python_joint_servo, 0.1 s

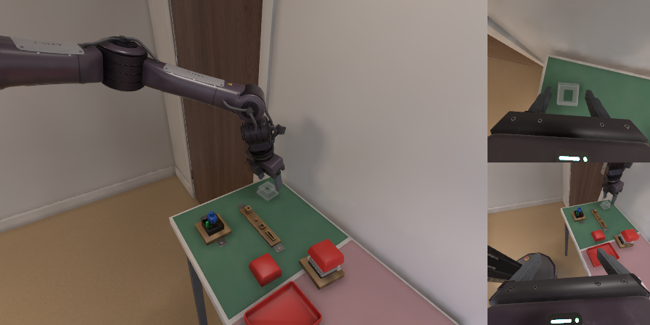R joints 17 89 -27 136 -42 20 -129, 359 -138 220, 12 75 -65, 99 -7 10, 110. L joints 80 30 -99 53 -59 -11 -48, 681 282 53, 31 10 -94, 33 -95 0, 66. Torso joints 808. Camera 373 -240 529, 32 76 -56, 93 -37 2
right.servo_j([0.294, 1.556, -0.469, 2.367, -0.740, 0.351, -2.246])
right.gripper.move(0.110)
left.servo_j([1.396, 0.524, -1.737, 0.929, -1.023, -0.199, -0.837])
left.gripper.move(0.066)
torso.move(0.808)

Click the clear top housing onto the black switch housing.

left.servo_j([1.379, 0.515, -1.741, 0.913, -1.004, -0.199, -0.843])
